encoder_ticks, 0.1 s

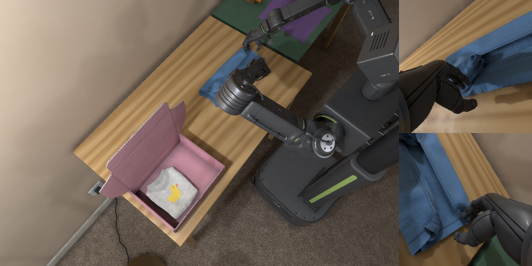R joints 110 29 -127 94 -92 37 -145, 569 -92 22, -12 -8 -99, 84 53 -14, 30, tips 12 19 104, 18 61 105, 3 61 105, -10 61 102, -23 62 92. L joints 123 27 -135 122 73 -66 124, 465 129 37, -12 -6 -99, -87 -48 13, 30, tips 13 -18 104, 18 -60 105, 3 -61 105, -11 -61 102, -24 -62 92. Torso joints 560. Base. Camera 65 682 1116, 31 -25 -92, -69 -72 -4
3294,2380,604,3118,1005,2472,401,30,12,19,104,18,61,105,3,61,105,-10,61,102,-23,62,92,3448,2351,517,3433,2884,1299,3456,30,13,-18,104,18,-60,105,3,-61,105,-11,-61,102,-24,-62,92,560,0,0,2048

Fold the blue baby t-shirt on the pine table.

3293,2381,605,3116,1011,2474,395,30,12,18,104,18,61,105,4,61,105,-10,61,102,-23,61,92,3448,2351,517,3433,2885,1299,3455,29,13,-19,104,18,-60,105,4,-60,105,-10,-60,102,-24,-63,92,560,0,0,2048
